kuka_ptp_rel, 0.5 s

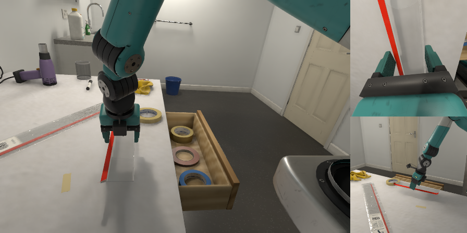R joints 42 51 107 14 6 -139, 552 -478 216, 3 -35 -94, -100 -6 -1, 69. Torso joints 726. Camera 485 17 526, -14 -89 -44, -99 12 9

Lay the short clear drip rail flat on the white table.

PTP_REL {A1 2.00, A2 4.04, A3 6.58, A4 0.54, A5 -10.31, A6 3.43}
GRIP(62.8)
